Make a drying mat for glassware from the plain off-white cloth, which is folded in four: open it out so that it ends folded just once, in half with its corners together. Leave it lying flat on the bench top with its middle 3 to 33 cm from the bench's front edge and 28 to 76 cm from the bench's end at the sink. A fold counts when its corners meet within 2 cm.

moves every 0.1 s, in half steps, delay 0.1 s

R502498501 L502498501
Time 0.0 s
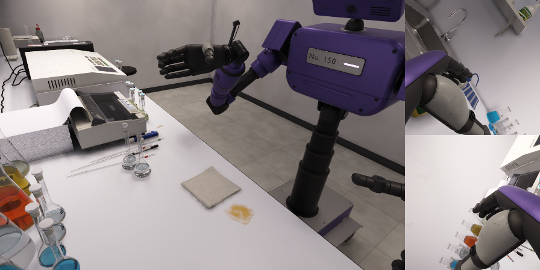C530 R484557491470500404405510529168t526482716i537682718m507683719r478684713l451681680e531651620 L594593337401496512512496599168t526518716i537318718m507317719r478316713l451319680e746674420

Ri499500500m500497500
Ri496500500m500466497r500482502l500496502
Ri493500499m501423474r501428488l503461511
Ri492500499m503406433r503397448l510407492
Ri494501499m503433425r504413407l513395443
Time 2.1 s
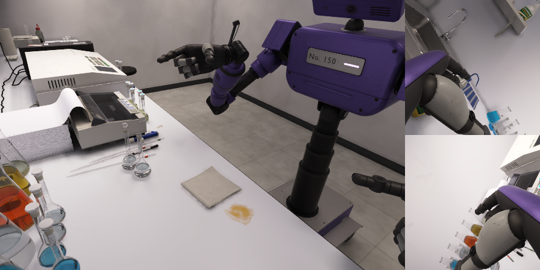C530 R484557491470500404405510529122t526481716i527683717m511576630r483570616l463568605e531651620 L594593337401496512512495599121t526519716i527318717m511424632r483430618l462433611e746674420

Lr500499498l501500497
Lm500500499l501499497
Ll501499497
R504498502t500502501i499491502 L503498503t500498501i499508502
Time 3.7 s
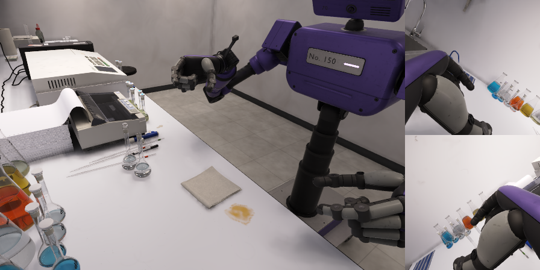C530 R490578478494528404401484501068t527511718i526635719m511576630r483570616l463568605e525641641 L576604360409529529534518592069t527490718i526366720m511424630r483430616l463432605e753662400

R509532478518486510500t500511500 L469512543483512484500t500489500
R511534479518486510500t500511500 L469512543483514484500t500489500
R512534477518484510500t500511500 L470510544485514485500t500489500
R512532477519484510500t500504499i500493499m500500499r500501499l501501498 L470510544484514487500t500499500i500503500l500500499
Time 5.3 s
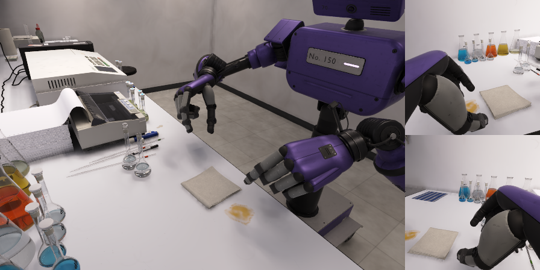C530 R500612457515576437422470445047t526531718i526632720m511576630r483571616l463568604e508617636 L548621398446579528575530558047t527469718i526367720m511424630r482430616l462432605e716640371

R514532473517486512500 L466510549484512487500
R514534473518486510500 L467510547486512487500
R515532476518486510500 L468510545486512487500
R514528478515488511500 L469510543488512488500
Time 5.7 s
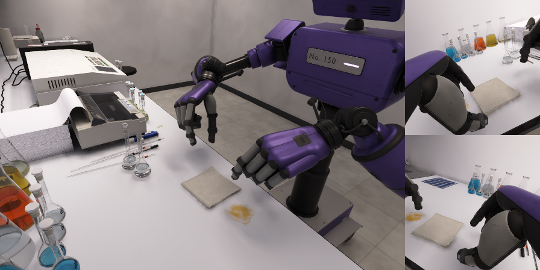C530 R503621452515585450431473433047t526531718i526632720m511576630r483571616l463568604e505613628 L540625407458588522583528548047t527469718i526367720m511424630r482430616l462432605e699636369

R510524481511490509500 L474508537489510491500e438482504
R510520482508492506500 L480506531490508493500
R509512489507494505500e495492472 L486504522493504495500
R507506494505496504500e496492479 L491500516496504498500
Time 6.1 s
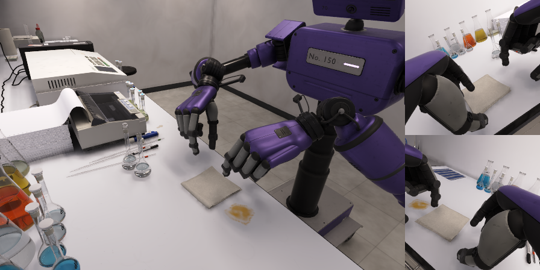C530 R505627448514590459439476425047t526531718i526632720m511576630r483571616l463568604e503610620 L535628414467593517589524540047t527469718i526367720m511424630r482430616l462432605e686632370

R503502497 L499498508
hold
L502498501502500501500
hold
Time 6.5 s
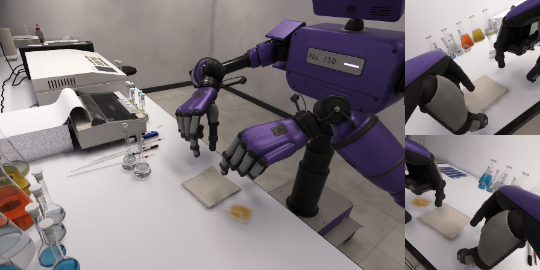C530 R505628447513591461440476424047t526531718i526632720m511576630r483571616l463568604e503609619 L534628415468593516589524538047t527469718i526367720m511424630r482430616l462432605e683631370

hold
hold
R504498502
R506496502 L503496503
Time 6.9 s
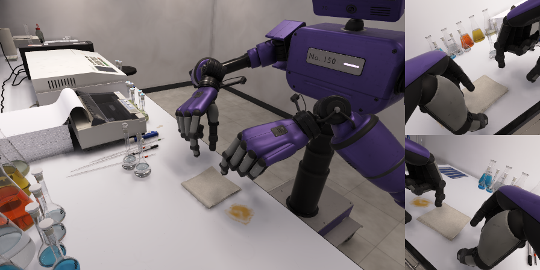C530 R505628447513591461440476424047t526531718i526632720m511576630r483571616l463568604e503609619 L534628415468593517589524538047t527469718i526367720m511424630r482430616l462432605e683631370

hold
hold
L504498502
hold
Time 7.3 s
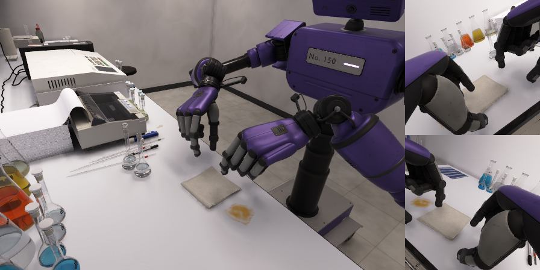C530 R506628448513591461440476424047t526531718i526632720m511576630r483571616l463568604e503609619 L534628416468593517589524538047t527469718i526367720m511424630r482430616l462432605e683631370

hold
hold
hold
hold
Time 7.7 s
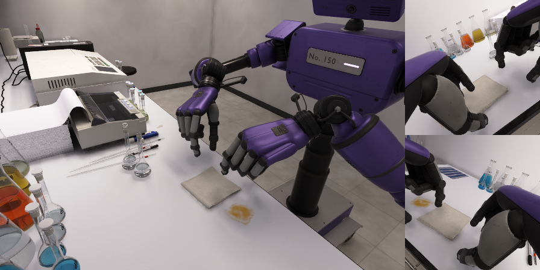C530 R506628448513591461440476424047t526531718i526632720m511576630r483571616l463568604e503609619 L535628416468593517589524538047t527469718i526367720m511424630r482430616l462432605e684631370

hold
hold
hold
hold
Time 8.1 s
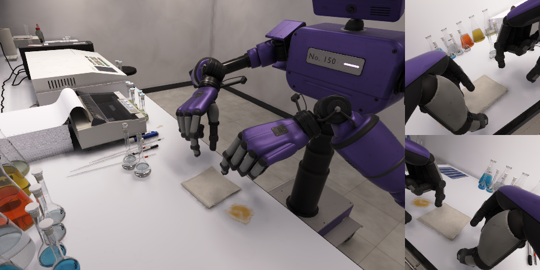C530 R506628448513591461440476424047t526531718i526632720m511576630r483571616l463568604e503609619 L535628416468593517589524538047t527469718i526367720m511424630r482430616l462432605e684631370

hold
hold
hold
hold
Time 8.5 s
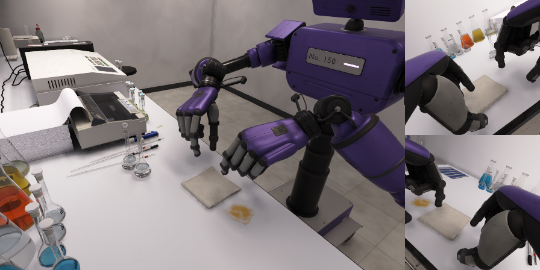C530 R506628448513591461440476424047t526531718i526632720m511576630r483571616l463568604e503609619 L535628416468593517589524538047t527469718i526367720m511424630r482430616l462432605e684631370

hold
hold
hold
hold
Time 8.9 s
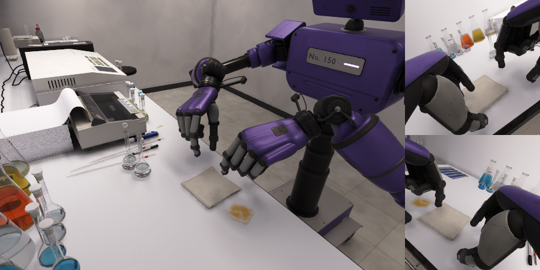C530 R506628448513591461440476424047t526531718i526632720m511576630r483571616l463568604e503609619 L535628416468593517589524538047t527469718i526367720m511424630r482430616l462432605e684631370

hold
hold
hold
hold
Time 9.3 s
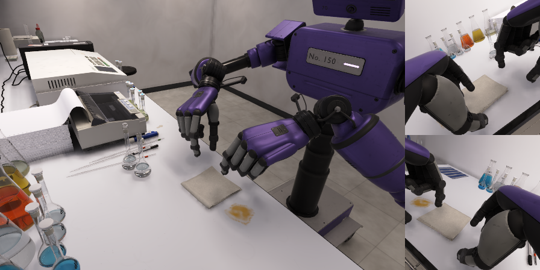C530 R506628448513591461440476424047t526531718i526632720m511576630r483571616l463568604e503609619 L535628416468593517589524538047t527469718i526367720m511424630r482430616l462432605e684631370

hold
hold
hold
hold
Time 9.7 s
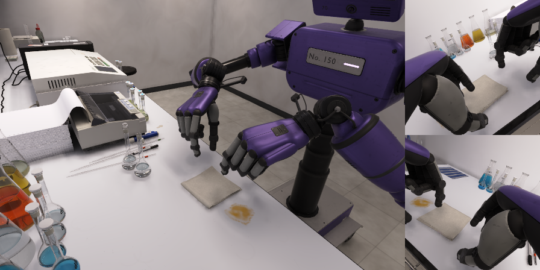C530 R506628448513591461440476424047t526531718i526632720m511576630r483571616l463568604e503609619 L535628416468593517589524538047t527469718i526367720m511424630r482430616l462432605e684631370

hold
hold
hold
hold
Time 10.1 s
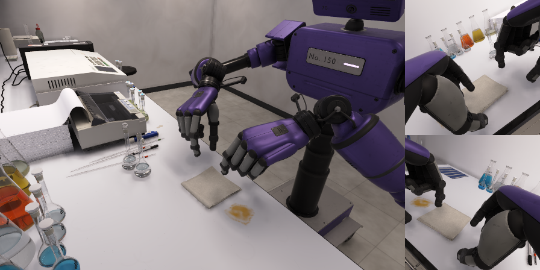C530 R506628448513591461440476424047t526531718i526632720m511576630r483571616l463568604e503609619 L535628416468593517589524538047t527469718i526367720m511424630r482430616l462432605e684631370

hold
hold
hold
hold
